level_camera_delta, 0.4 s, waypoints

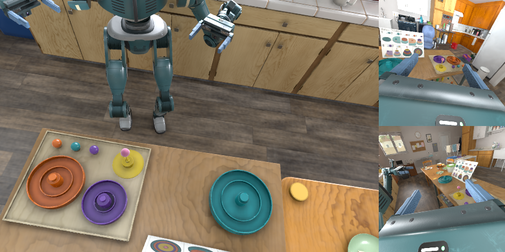R -427 585 731, 83 7 -55, -54 -9 -84, 110. L 125 636 725, -52 7 -85, -85 3 53, 110. Base. Camera 1790, 9 86 50, 99 -10 0

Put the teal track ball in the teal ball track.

R499501497500500500500 L499500497500500500500 B569444395
